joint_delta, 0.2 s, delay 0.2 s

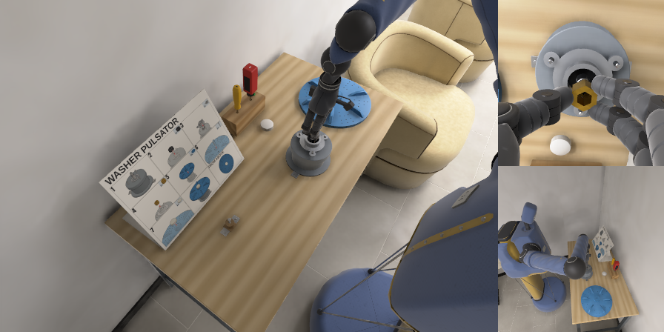R joints 124 40 -117 132 -69 15 88, 572 -173 163, 2 1 -100, -2 100 1, 16, tips 0 -19 176, 15 20 178, -15 19 178. Torso joints 603. Base. Camera 334 503 940, 34 -45 -82, -80 -60 0

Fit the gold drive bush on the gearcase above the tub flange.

R497500499500500497500485t500510496i500492498m500492497 B500500500
